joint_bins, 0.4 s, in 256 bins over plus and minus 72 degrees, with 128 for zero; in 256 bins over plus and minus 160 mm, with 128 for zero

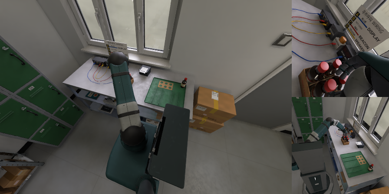R joints 57 54 78 11 0, 457 -576 901, 0 0 -100, 55 -83 0, 41, tips 15 19 124, 24 75 125, 6 75 125. Torso joints 664. Base. Head -72 54. Camera -37 104 1606, 18 -55 -81, -95 -32 0

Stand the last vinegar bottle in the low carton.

138 118 139 126 128 110 128 128 128 128 128 128 128 128 128 128 128 128 128 128 128
